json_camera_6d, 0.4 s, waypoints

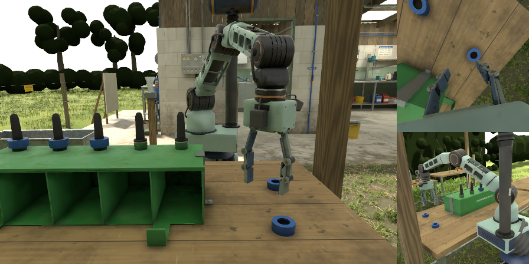R 153 109 596, 1 97 22, 70 15 -69, 78. Base. Camera 350, -1 -98 -21
{"arm": {"position": [0.153, 0.109, 0.596], "rotation": [0.712, -0.160, 0.684, 0.702, 0.154, -0.695], "gripper": 0.078}, "base": [0.000, 0.000, 0.000]}

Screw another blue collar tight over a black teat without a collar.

{"arm": {"position": [0.193, 0.152, 0.581], "rotation": [0.490, -0.192, 0.850, 0.871, 0.089, -0.482], "gripper": 0.078}, "base": [0.000, 0.000, 0.000]}
